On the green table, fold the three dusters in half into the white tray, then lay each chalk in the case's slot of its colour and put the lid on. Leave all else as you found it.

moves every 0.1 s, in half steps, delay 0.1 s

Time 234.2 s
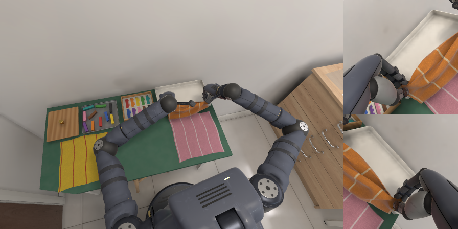C561 R553702384500600500454501589002t515538624i521554626m504557625r487550621l472552609e634670325 L504703372500600500501500400001t515464625i522448626m504448625r487453622l472450609e438678306

R490514537 L491516535
R489516536 L492514537
R491516535 L490514537
R491518535 L491516535
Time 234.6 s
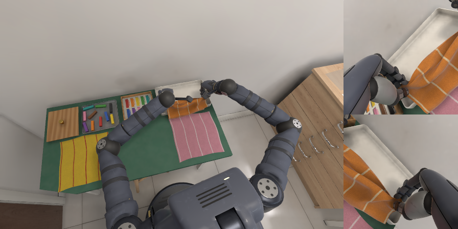C561 R551706392500600500454501589002t515538624i521554626m504557625r487550621l472552609e630671329 L502706380500600499501499400001t515464625i522448626m504448625r487453622l472450609e440678306

R491520535 L490518533e510496505
R491520535 L490520533
R493520534 L492520532
R492522532 L492522532
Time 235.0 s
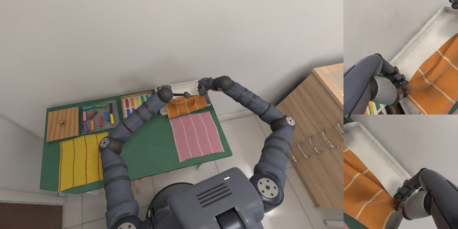C561 R549710400500600499454501589002t515538624i521554626m504557625r487550621l472552609e625673332 L500710388500600500501500400001t515464625i522448626m504448625r487453622l472450609e443678307

R492522532 L492520532
R492522532 L492520532
R490522533 L492522532
R492524532 L492522532
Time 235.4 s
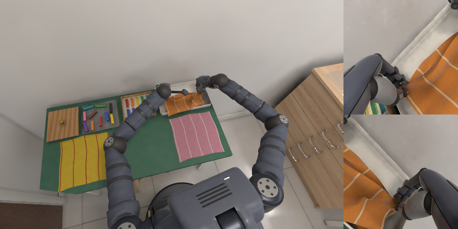C561 R547715407500600500454501589002t515538624i521554626m504557625r487550621l472552609e620675335 L498715395500600499501499400001t515464625i522448626m504448625r487453622l472450609e447679309

R492522530 L492520530
R493518528 L492518526
R493516523 L495516521
R495512517 L497512516
